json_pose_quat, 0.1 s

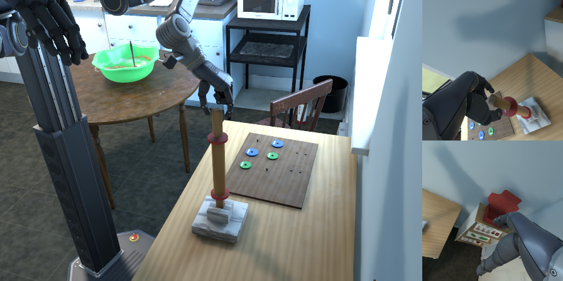R 486 -340 719, 0 0 -100, 100 0 0, 96, tips 15 -12 123, 21 106 124, 4 106 125, -13 107 122, -28 104 102. L 549 45 420, 1 -1 -100, -96 -27 0, 24, tips 15 -19 124, 15 -74 125, 6 -43 74, -10 -40 66, -21 -39 59. Base. Camera 1034 -708 933, -46 69 -56, 84 54 -4
{"right": {"position": [0.486, -0.340, 0.719], "rotation": [0.001, -0.707, -0.707, 0.000], "gripper": 0.096, "thumb": [0.015, -0.012, 0.123], "index": [0.021, 0.106, 0.124], "middle": [0.004, 0.106, 0.125], "ring": [-0.013, 0.107, 0.122], "little": [-0.028, 0.104, 0.102]}, "left": {"position": [0.549, 0.045, 0.420], "rotation": [0.001, 0.796, -0.606, 0.005], "gripper": 0.024, "thumb": [0.015, -0.019, 0.124], "index": [0.015, -0.074, 0.125], "middle": [0.006, -0.043, 0.074], "ring": [-0.010, -0.040, 0.066], "little": [-0.021, -0.039, 0.059]}, "base": [0.000, 0.000, 0.000]}

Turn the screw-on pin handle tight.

{"right": {"position": [0.486, -0.341, 0.718], "rotation": [0.002, -0.707, -0.707, 0.000]}, "left": {"position": [0.549, 0.044, 0.419], "rotation": [0.002, 0.910, -0.415, 0.004], "gripper": 0.025, "little": [-0.021, -0.039, 0.060]}}
